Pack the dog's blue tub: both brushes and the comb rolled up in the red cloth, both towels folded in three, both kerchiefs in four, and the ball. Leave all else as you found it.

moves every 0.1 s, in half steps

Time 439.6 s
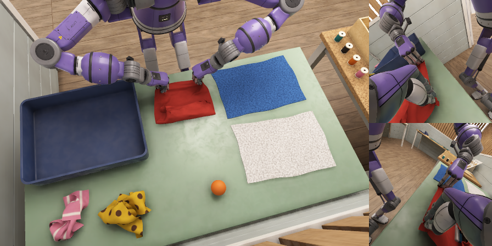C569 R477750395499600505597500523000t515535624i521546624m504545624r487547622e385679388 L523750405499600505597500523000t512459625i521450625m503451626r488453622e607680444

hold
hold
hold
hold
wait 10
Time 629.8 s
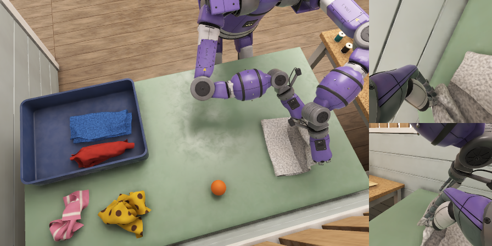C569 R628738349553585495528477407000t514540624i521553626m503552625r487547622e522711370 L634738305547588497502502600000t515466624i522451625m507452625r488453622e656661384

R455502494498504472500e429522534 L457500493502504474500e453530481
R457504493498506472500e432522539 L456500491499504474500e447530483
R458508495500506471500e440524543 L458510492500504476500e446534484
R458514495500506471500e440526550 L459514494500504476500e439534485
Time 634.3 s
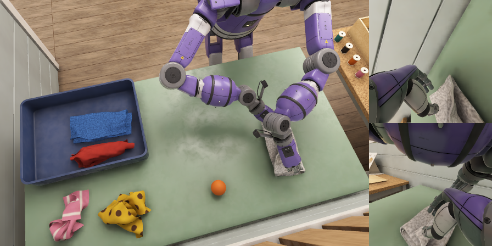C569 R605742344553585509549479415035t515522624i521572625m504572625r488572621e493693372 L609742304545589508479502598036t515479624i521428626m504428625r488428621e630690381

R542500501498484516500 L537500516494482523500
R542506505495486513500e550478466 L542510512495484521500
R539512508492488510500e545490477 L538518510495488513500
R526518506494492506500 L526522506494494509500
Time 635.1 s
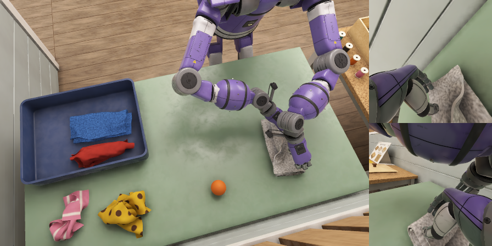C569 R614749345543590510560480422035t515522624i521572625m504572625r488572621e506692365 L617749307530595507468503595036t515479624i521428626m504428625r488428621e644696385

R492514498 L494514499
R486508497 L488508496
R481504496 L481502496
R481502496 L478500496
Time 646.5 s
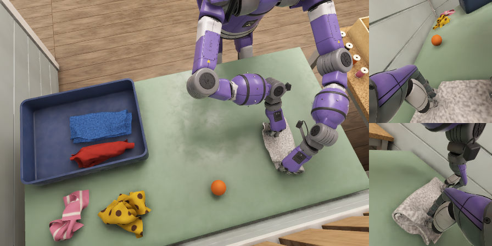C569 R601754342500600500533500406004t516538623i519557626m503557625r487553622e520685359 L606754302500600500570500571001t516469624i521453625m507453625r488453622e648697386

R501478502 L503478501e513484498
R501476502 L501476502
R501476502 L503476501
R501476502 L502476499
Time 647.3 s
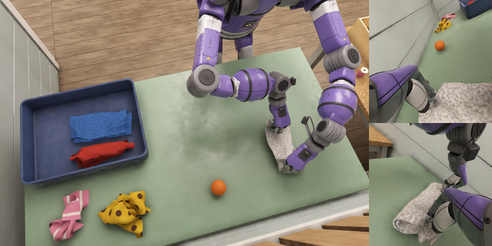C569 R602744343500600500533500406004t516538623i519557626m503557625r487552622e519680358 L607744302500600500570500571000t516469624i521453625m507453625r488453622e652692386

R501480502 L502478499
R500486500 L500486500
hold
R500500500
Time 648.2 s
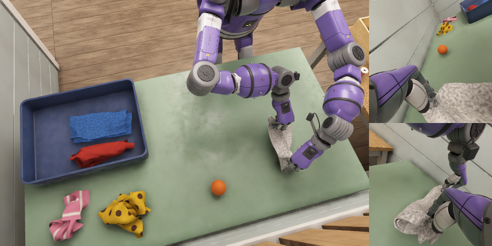C569 R602734343500600500534500406004t516538623i519557626m503557625r487552622e519675358 L607734302500600500570500572000t516469624i521453625m507453625r488453622e654688385

R485460510500486500500t502527488 L509460510500484500500
R481472511500478500500 L516472516500478500500
R476482511501472502500i501481492 L518482519500472500500
R475488510501470502500r501498499 L517490522500470500500
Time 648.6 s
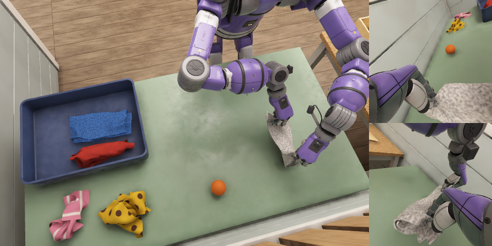C569 R597729345500600500550500414003t519539624i523557626m503557625r487552622e511671359 L610729305500600500555500583000t515469624i521453625m507453625r488453622e661686388

R477490508502470499500t501527487m501491496 L518490524501470502500
R478490507502470499500 L518490524501470502500e533490516
R477488506500470500500 L517488525500470500500
R479486505500470500500m501492497e461480517 L517486525500470500500
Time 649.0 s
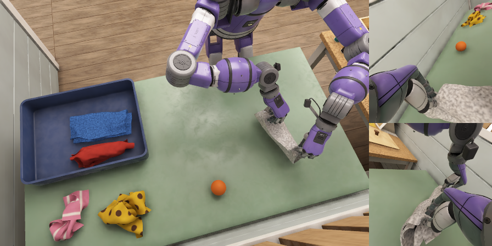C569 R593727347500600500567500425003t521538624i525557626m504556624r488550621e501669363 L614727310500600499538501593000t515468624i521453624m507453626r488453622e669684392

R478484503500470500500 L516484528500470500500
R478482503500472500500 L515484529502472499500
R479482502503470501500 L515482529502470499500
R479484502503470501500t497528487 L513484530502470499500
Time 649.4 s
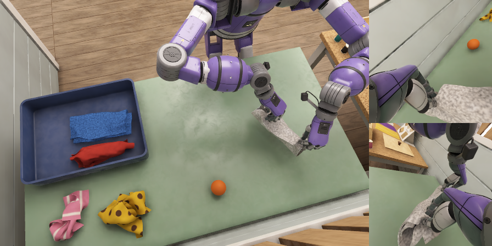C569 R588723347500600500583500445002t522539624i525557626m504555625r488550621e493665367 L617722317500600499513501599000t514468624i521453624m507453626r488453622e673684395

R481484501500470500500 L514484532500470500500
R483482500500470500500 L512482533500470500500
R484484498500470500500m500492496 L511484534502470499500e508486504
R485484496500470500500 L509484535502470499500
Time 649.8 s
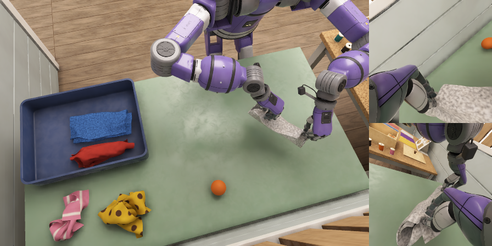C569 R584719347500600500594500465002t523539624i525557626m504555625r488550621e489663370 L620719325500600499490501599000t513468624i521454624m507452626r488453622e676682396

R486482493500470500500i495481492r500499500 L509484535502470499500
R487484495501470502500 L506484534503470501500
R488484496501468502500 L506482537502470499500
R488482496500470500500 L505484535502472499500
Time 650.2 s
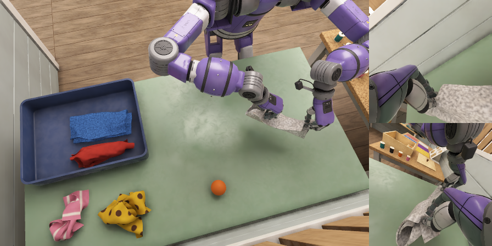C569 R581715346500600500599500487001t523540624i523557626m503554624r488549621e487663371 L621715333500600499468501595000t513468624i521454624m507452626r488453622e677681397

R489482495500470500500 L503482537500470500500
R492484496500470500500e507494496 L501482538500470500500
R495484496500470500500 L500484539502470499500e493478490
R495482496500470500500 L499484537502470499500e492464488
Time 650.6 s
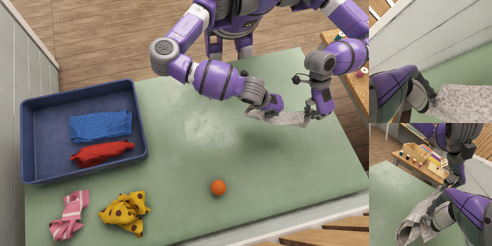C569 R580711345501600500600499510000t523540623i523557626m503554624r488549621e488663371 L622711341500600499447501585000t512468624i521454624m508452626r488453622e675679395

R497484495501470502500 L499482537502470499500e489464488
R496484493501468502500 L497482538503470501500e487464487
R497484492500470500500 L496484537503470501500e491456490
R500482493498470501500 L494482538502470499500e489438491
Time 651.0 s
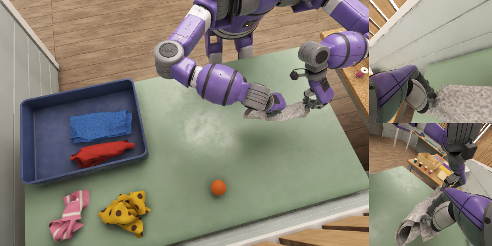C569 R579707344500600500595499532000t524541623i523558626m504553624r488549621e492663368 L621708349500600499429500571000t512468624i521454624m508452626r488453622e674670393

R499484496498472501500 L495484535502472499500e488434493
R501490497500482500500i497479491 L498490523500482500500e491456497
Le497488499
Ri494480492 L500498500
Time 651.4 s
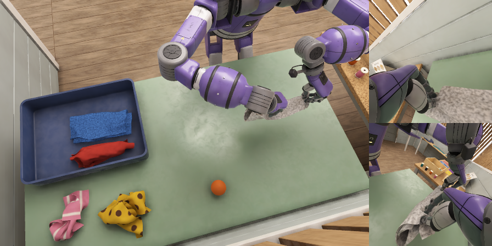C569 R579706343500600500591500542000t526540623i530556626m504551623r488549621e495663366 L620706353500600499422501563000t511468624i521455624m508451626r488453622e672661392

Ri490482492m501495498
Ri492480492
Ri496479491r500499500
Rt498526488
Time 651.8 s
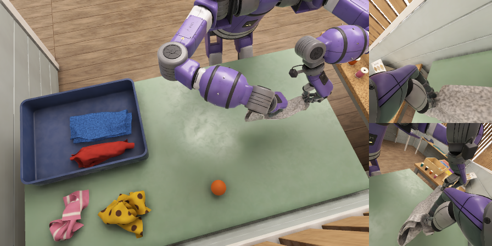C569 R579706343500600500591500542000t520542623i516558626m504550623r488549621e495663366 L620706353500600499422500563000t511468624i521455624m508451626r488453622e672661392

Ri503478491
hold
hold
Rm500495498
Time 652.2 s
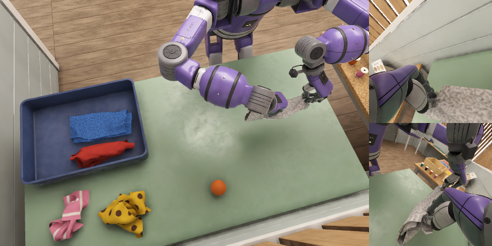C569 R579706343500600500591500542000t523543623i523558627m504551623r488548621e495663366 L620706353500600499422500563000t511468624i521455624m508451626r488453622e672661392

hold
hold
Rr500499500
Rt496525487
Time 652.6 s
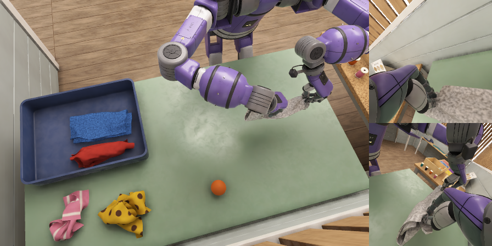C569 R579706343500600500591500542000t523543623i523558627m504550623r488548621e495663366 L620706353500600499422500563000t511468624i521455624m508451626r488453622e672661392

hold
hold
hold
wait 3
B499498500
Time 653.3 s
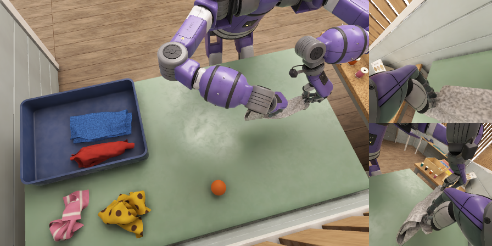C569 R579706343500600500591500542000t523543623i523558627m504549623r488548621e495663366 L620706353500600499422500563000t511468624i521455624m508451626r488453622e672661392

B499496500
B498494500
B497492500
B496490500
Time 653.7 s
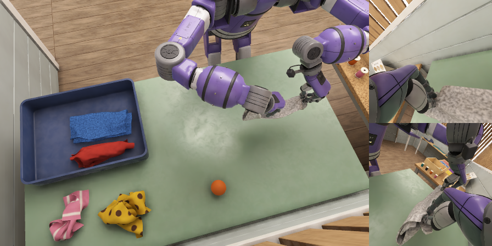C569 R577706344500600500591500542000t523543623i523558627m504549623r488548621e493663366 L618706353500600500422500563000t511468624i521455624m508451626r488453622e669661393

B496487499
B495485499
B494483500
B494482500
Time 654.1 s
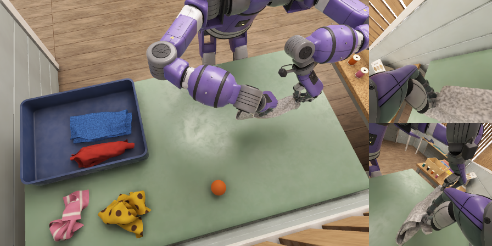C569 R570706344500600500591500542000t523543623i523558627m504549623r488548621e486663367 L611706354500600500422500563000t511468624i521455624m508451626r488453622e663661393

B493480499
B492477499
B492475499
R497500499 B492474500
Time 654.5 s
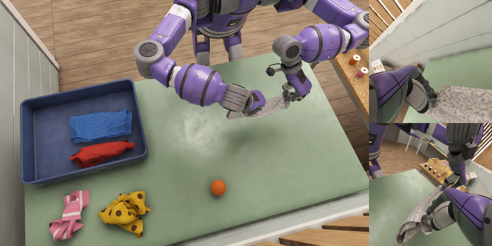C569 R559706345500600500591500542000t523543623i523558627m504549623r488548621e476663368 L601706355500600499423500563000t511468624i521455624m508451626r488453622e652661394

B491472500
B490471499
L498500501 B489470499
B489468499
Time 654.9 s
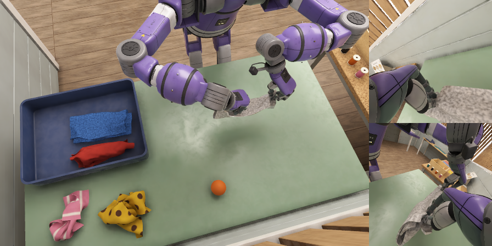C569 R546706346500600500591500542000t523543623i523558627m504549623r488548621e462663370 L587706356500600499423500563000t511468624i521455624m508451626r488453622e639661395

B489467499
B488465499
B488465499
B488463499
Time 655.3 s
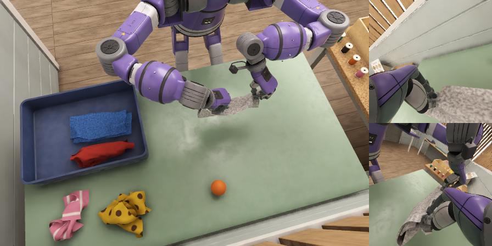C569 R530706348500600500591500541000t523543623i523558627m504549623r488548621e446663372 L571706357500600500423500564000t511468624i521455624m508451626r488453622e623661396

B487462499
B487461499
B487461499
B487461499
